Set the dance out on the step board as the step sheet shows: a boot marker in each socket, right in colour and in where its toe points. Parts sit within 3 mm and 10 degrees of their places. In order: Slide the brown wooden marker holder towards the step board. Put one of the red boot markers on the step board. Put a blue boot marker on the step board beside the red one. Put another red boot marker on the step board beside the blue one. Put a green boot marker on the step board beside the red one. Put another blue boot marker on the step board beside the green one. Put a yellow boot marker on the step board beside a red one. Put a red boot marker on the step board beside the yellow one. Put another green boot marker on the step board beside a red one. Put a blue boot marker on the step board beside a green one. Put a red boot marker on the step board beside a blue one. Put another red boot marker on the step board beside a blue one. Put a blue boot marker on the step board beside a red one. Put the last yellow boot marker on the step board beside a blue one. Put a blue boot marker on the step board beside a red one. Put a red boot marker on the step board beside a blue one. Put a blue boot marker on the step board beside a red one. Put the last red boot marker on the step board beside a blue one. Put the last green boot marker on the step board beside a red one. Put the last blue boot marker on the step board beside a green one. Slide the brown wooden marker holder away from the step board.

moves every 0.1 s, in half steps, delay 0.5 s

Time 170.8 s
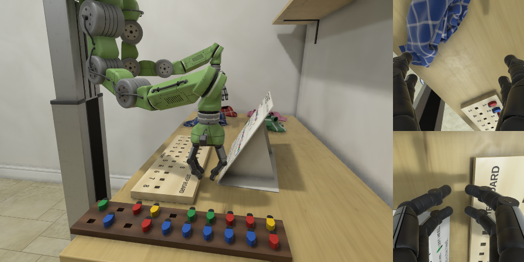C516 R508579406500600501401500517018t519483646i518517646m482517646r482483646e449526454 L527550609501600500573499432126t518574647i518426647m482426647r482574647e455511590

R502522466
R501512483
hold
hold
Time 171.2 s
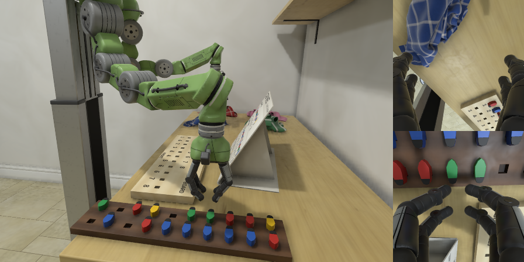C516 R508582383500600501401499517018t519483646i518517646m482517646r482483646e456520439 L527550608501600500573499432126t518574647i518426647m482426647r482574647e455511590

hold
R499498503
hold
R499498504
